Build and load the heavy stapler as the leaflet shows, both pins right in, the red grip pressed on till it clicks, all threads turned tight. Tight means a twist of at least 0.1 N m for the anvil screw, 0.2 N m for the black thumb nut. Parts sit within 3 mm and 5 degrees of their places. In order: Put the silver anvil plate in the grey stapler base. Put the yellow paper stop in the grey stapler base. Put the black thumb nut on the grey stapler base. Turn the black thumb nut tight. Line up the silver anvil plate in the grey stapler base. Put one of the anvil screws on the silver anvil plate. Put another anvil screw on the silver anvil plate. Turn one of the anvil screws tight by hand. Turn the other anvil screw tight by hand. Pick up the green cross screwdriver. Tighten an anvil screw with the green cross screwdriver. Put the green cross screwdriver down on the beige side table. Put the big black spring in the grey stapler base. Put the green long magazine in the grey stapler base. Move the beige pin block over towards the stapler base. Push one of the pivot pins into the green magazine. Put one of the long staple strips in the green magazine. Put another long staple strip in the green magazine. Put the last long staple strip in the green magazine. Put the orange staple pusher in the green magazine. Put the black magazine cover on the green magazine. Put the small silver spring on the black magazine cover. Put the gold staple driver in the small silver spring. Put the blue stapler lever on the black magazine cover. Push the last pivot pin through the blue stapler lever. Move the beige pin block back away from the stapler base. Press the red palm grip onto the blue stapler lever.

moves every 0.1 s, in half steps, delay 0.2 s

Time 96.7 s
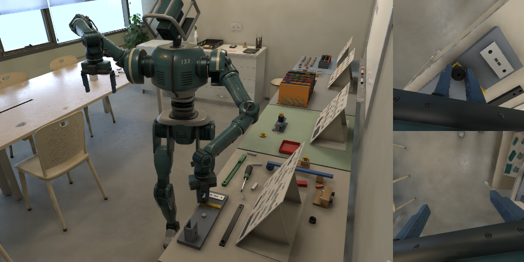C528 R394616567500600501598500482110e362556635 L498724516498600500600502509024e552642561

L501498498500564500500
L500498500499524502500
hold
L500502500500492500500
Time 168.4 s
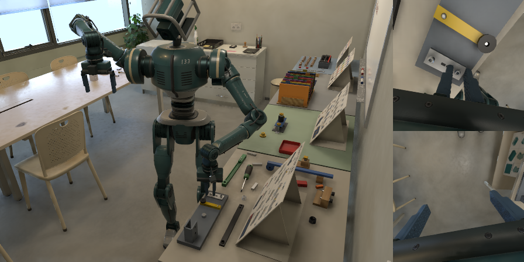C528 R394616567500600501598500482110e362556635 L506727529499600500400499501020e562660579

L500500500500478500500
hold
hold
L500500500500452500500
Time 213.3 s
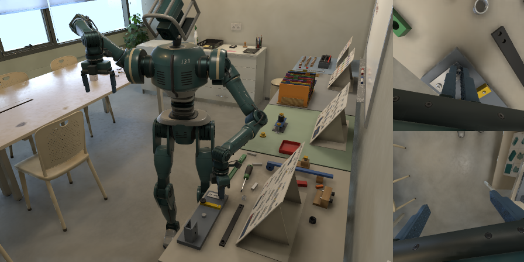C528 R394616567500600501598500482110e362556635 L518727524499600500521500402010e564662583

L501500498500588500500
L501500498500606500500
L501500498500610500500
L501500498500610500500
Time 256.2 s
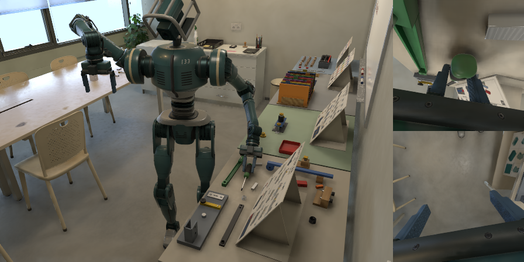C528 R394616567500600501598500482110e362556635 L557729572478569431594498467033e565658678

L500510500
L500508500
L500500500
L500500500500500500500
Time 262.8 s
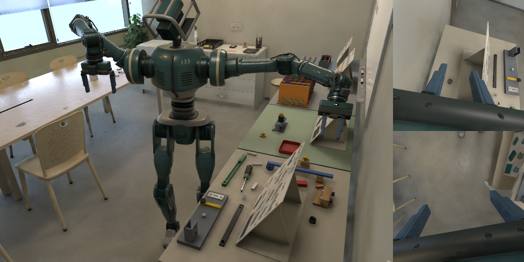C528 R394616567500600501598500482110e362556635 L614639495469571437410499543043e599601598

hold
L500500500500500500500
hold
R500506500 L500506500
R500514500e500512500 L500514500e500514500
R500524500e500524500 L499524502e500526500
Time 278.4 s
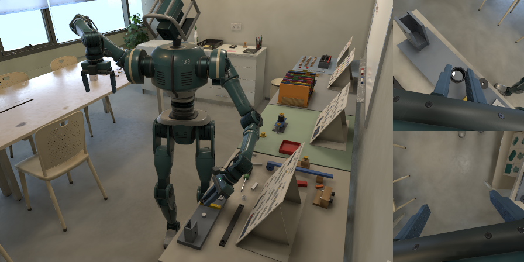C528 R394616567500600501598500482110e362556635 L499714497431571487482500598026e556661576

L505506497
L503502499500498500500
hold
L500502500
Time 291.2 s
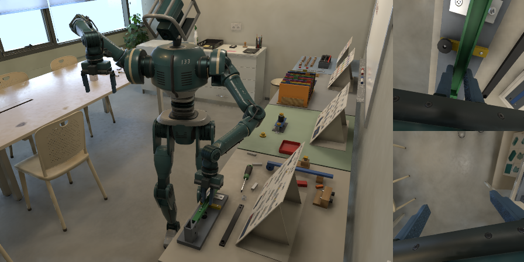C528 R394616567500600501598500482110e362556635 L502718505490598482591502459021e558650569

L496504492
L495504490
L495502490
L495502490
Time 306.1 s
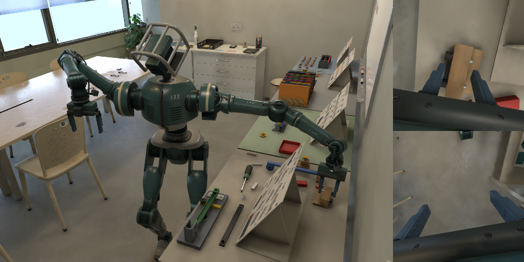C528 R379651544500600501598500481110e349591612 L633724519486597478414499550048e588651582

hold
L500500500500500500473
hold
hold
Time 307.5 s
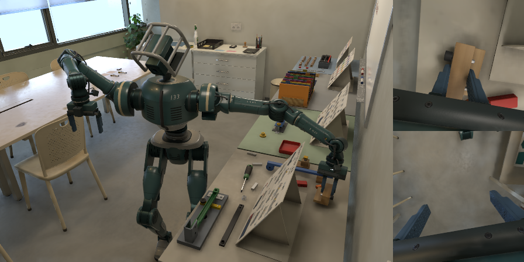C528 R380651544500600501598500481110e349591612 L633722519487597478414499550029e589650583

L500456500
L501478498
hold
L498500499
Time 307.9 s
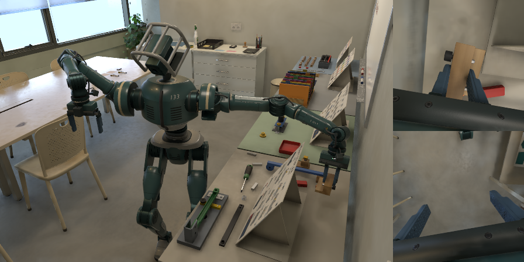C528 R379651544500600501598500481110e349591612 L633709519487597478414499550029e590646586

hold
hold
hold
R500494500e500494500 L500492500e501492503
R500480500e500482500 L500480500e501480503
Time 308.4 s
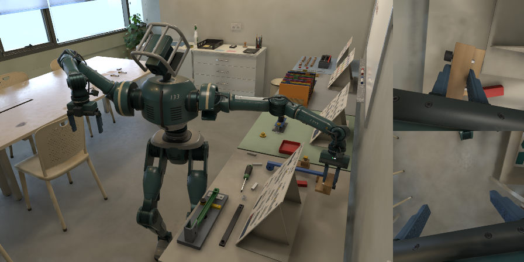C528 R380651544500600501598500481110e349591612 L633708519486597478414499550029e590645586

R500466500e500468500 L500466500e501468503
R500458500e502460501 L500454500e501460503
R500452500e502458501 L500450500e501458503
R498452499e502458501 L501452503e501460503
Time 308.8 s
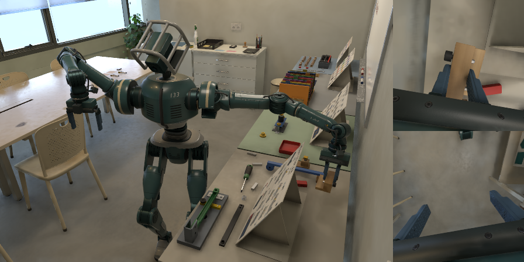C528 R380646544500600501598500481110e349587612 L633704519487597478414499550029e590642586

R500456500e500460500 L500456500e501460503
R500460500e500460500 L500460500e499460502
R500462500e500460500 L500460500e499460502
R498462499e500460500 L500460500e499460502
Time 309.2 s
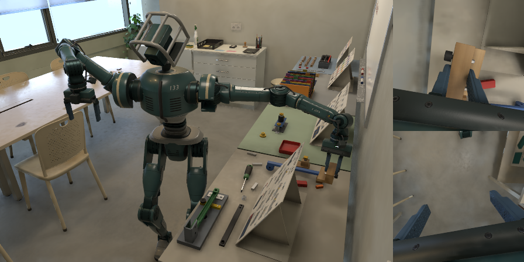C528 R380636544500600501598500481110e349578612 L633693519487597478414499550029e590633587

R500462500e500460500 L500462500e499460502
R500462500e500460500 L500460500e499460502
R500462500e500460500 L500460500e499460502
R500462500e498460499 L500460500e499460502
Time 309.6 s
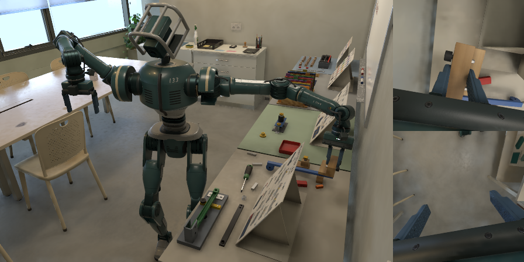C528 R379628544500600501598500481110e349569612 L633686519487597478414499550029e590624587

R500462500e498460499 L500460500e500458500
R500468500e498462499 L500466500e500458500
R497480501e498472499 L500480500e500470500
hold
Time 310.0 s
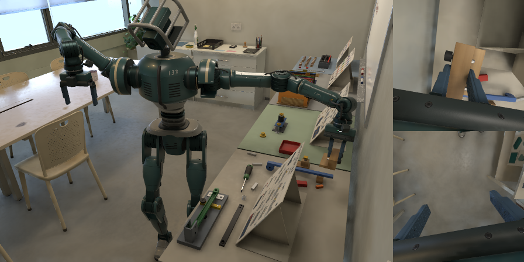C528 R380620544500600501598500481110e349560612 L633677519487597478414499550029e590615587

R500500500
hold
hold
hold
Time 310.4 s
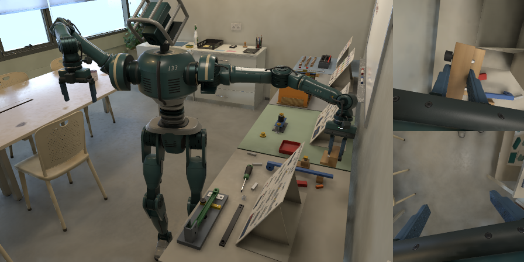C528 R379616544500600501598500481110e348557612 L633674519486597478414499550029e590611586

L496472511
L492442525
L488412538
L476396547500502500500e504460571
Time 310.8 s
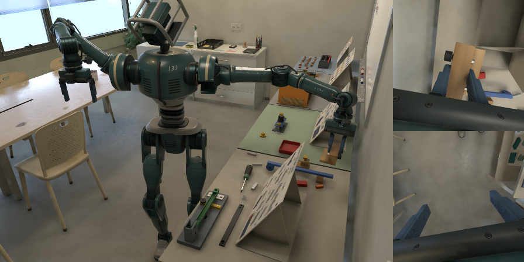C528 R380616544500600501598500481110e349557612 L632670520487597479414499550029e590610588

L464392551e503464575
L447400552499502502500
L424420551499504502500
L405444547
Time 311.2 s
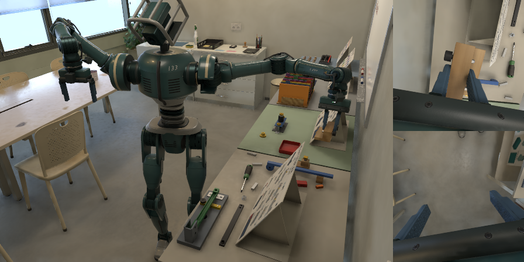C528 R379616544500600501598500481110e349556612 L628650529487597478414500551029e591601603

L389474537502504501500
L379502530501506503500
L375520522499506502500e485498554
L375530516499506502500e488500538
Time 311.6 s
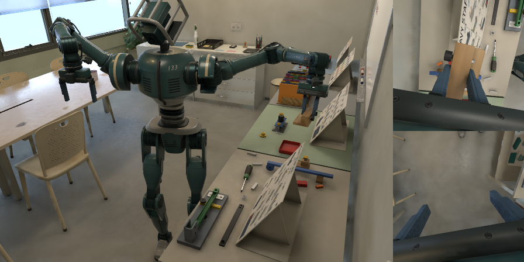C528 R379616544500600501598500481110e349556612 L605638540487597479416501554029e588594621

L376538512501506503500e491494522
L380544507501506503500e497498510
L387556503499506502500
L395568499499506502500
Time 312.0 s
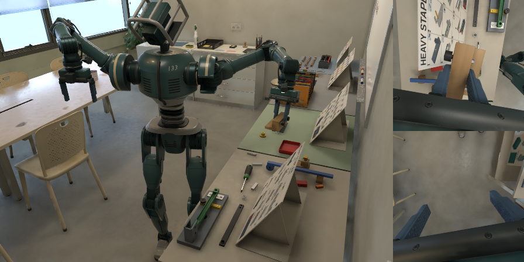C528 R379616544500600501598500481110e349556612 L578645543486597479418501557029e585592630

L405582503500506500500
L416594506500506500500
L425600509499504502500
L433604512499504502500e516520438
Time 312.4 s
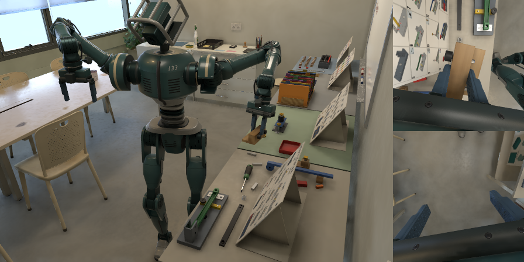C528 R379616544500600501598500481110e349556612 L556662543486597480421501561029e586592626

L439608514500504500500e519534430
L443608515
L444608517500502500500
L446610516500504500500
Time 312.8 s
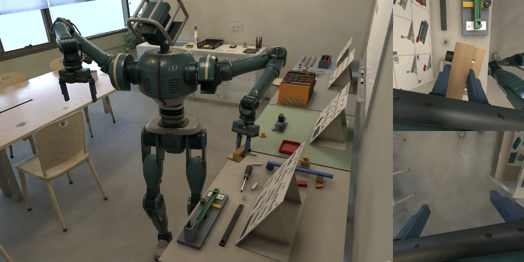C528 R379616544500600501598500481110e349556612 L541685546484597480422501563029e590596612

L449608515
L453602514498502499500
L470582509498502499500
L488556505500502500500
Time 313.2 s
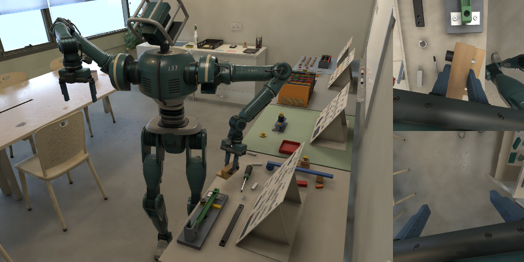C528 R379616544500600501598500481110e349557612 L529710549484597480424500565029e591610592

L497528501
hold
hold
hold
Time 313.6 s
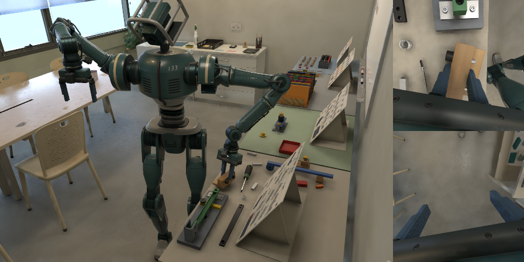C528 R379616544500600501598500481110e349557612 L526721550484597480424500566029e589619583

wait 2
L500504500
L500508500
L500510500
L500510500
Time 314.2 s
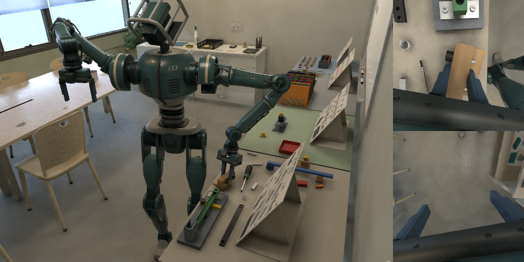C528 R379616544500600501598500481110e349557612 L526721550484597480424500566029e589619583

L500510500
L500510500
L500508500
L500508500
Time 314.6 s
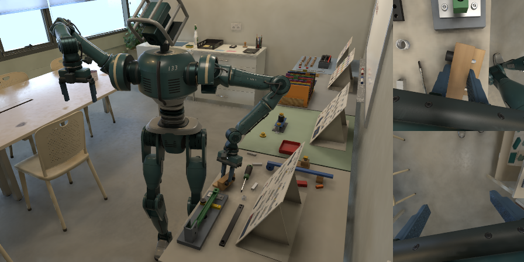C528 R379616544500600501598500481110e349557612 L526724550484597480424500565029e588621582

L500508500
L500508500498500499500
L500508500
L500508500
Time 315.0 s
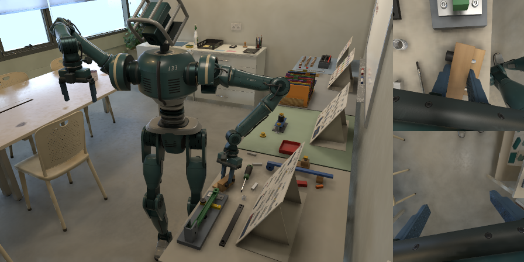C528 R379616544500600501598500481110e349557612 L526726550484597480424501566029e588622581

L500498500
hold
hold
hold
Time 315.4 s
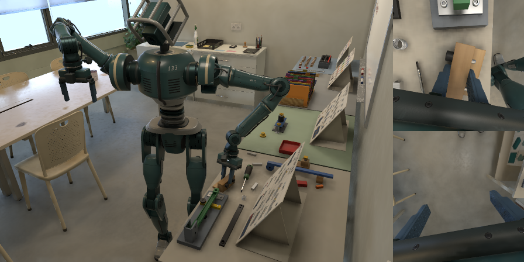C528 R379616544500600501598500481110e349557612 L526726550484597480424501565029e587622581

hold
hold
L500500500500500500515
hold
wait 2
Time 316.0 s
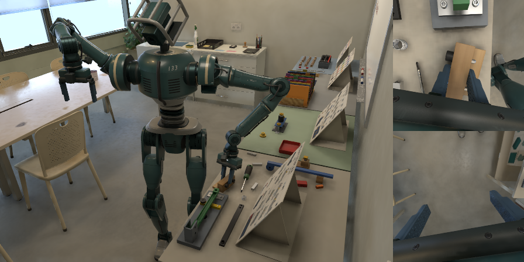C528 R379616544500600501598500481110e349557612 L526726550484597480424501566034e587622580

hold
hold
L500474500
L501446498502496501492
L502424494511476504500
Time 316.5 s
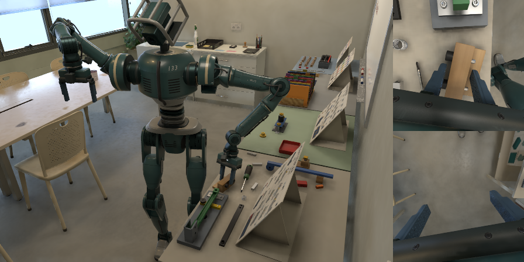C528 R379616544500600501598500481110e349557612 L526726550484597480424501566044e587622580

L501416490520454509500
L500440487526442511500
L500472487528436511500
L502492488527432507500
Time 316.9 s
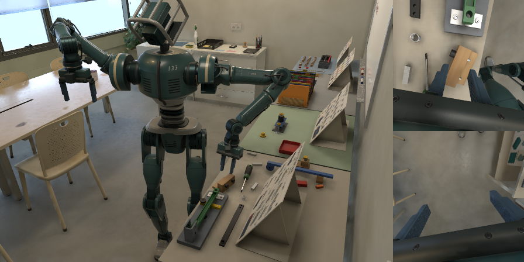C528 R379616544500600501598500481110e349557612 L526709549483598486411492546036e590614587

L502498488528432505500
L502498486528434503500
L502500486529434501500
L502504486528434497500
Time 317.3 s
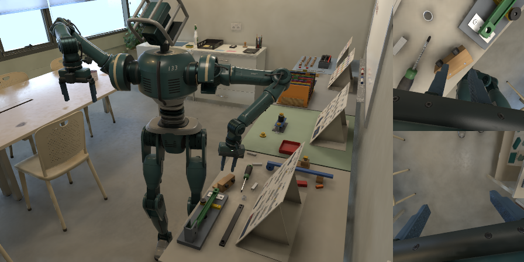C528 R379616544500600501598500481110e349557612 L527707546482598497402482500036e590614585

L502510488529434495500
L502526486529436495500
L502544486528440492500
L502550492517460493500
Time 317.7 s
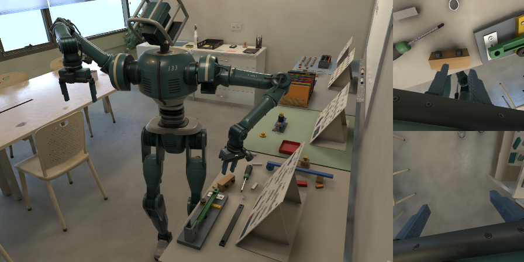C528 R379616544500600501598500481110e349557612 L527709543481598511418491443036e588618581

L503544497505484497500
L503526499e494504487
L500508500500500500500e497496491
Le499500497
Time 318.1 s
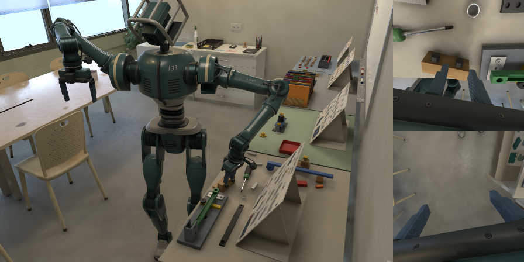C528 R379616544500600501598500481110e349557612 L528719541480596517435500424036e585624575

hold
hold
L497514501
L496528501499502502500
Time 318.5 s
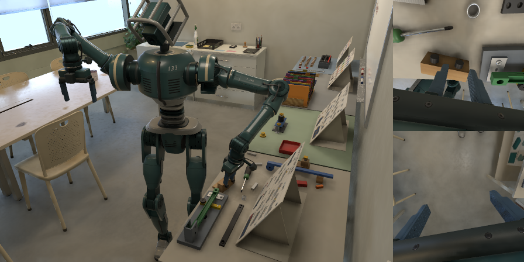C528 R379616544500600501598500481110e349557612 L527719541480597517435500424036e585623574

L497528501
L497524501
L499522502
L500520500
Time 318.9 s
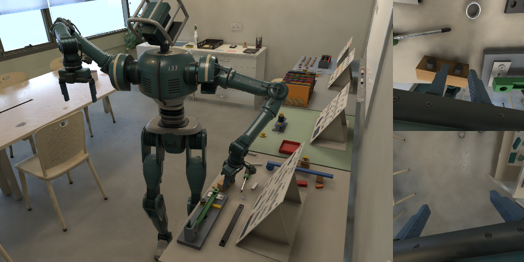C528 R379616544500600501598500481110e349557612 L527724542480596517434500425036e584626572

L501512498
L500504500
hold
L500500500498500499473
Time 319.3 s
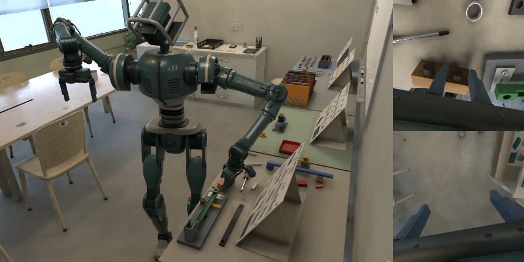C528 R379616544500600501598500481110e349557612 L527727541480596517434500425036e583628571

hold
hold
hold
hold
hold
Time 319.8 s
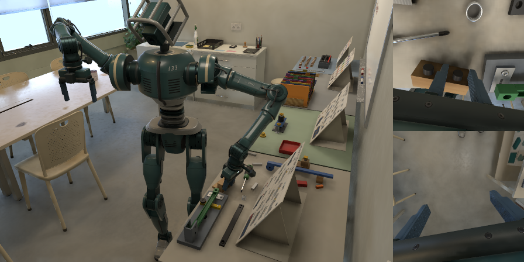C528 R379616544500600501598500481110e349557612 L527727541480597516434499425036e583627571

hold
hold
hold
hold
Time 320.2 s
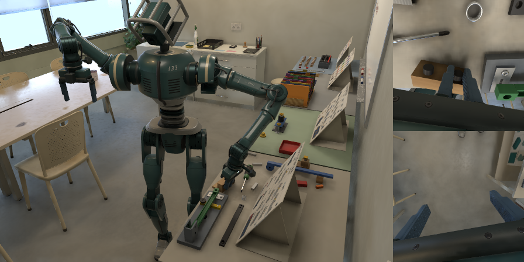C528 R379616544500600501598500481110e349557612 L527727541480597516434499425017e583627571

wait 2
L509500492
L518500483
L523500480
L523500480
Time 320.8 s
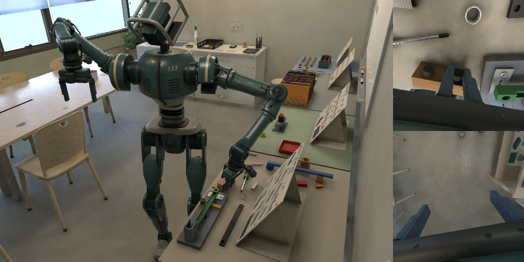C528 R379616544500600501598500481110e349557612 L528727540480597516434499425016e583627571

L523500480
L521500480
L521500482
L520500483
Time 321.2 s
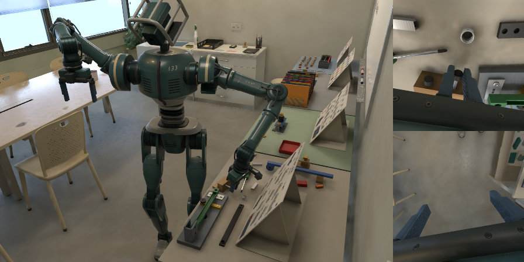C528 R379616544500600501598500481110e349557612 L533727536480597516434499425016e583627571

L512500489
hold
hold
hold
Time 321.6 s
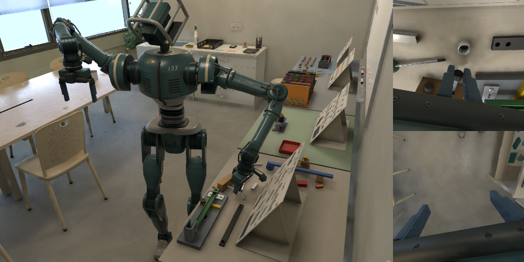C528 R379616544500600501598500481110e349557612 L537727533480597516434499425016e583627571

L509476499497506501500
L516446497496516501500
L521416494494526500500
L522398490492534499500
L506392481489546501500
